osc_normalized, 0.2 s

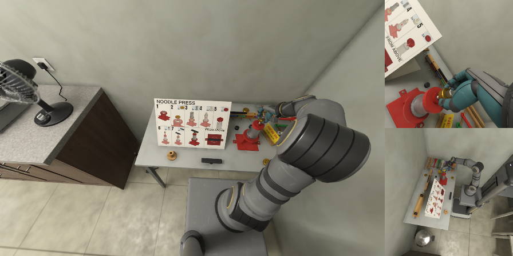R 446 -168 237, -1 0 -100, 97 26 -1, 20, tips 11 22 104, 17 55 105, 3 55 105. Base. Head 3 54. Camera 12 162 737, 59 3 -81, 5 -100 0

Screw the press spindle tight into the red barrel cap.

[0.001, -0.002, -0.002, -0.002, 0.004, -0.447, 0.85, 0.000, 0.000, 0.000, 0.000, 0.000, 0.000, 0.000, 0.000, 0.000, 0.000, 0.000, 0.000, 0.000, 0.000]
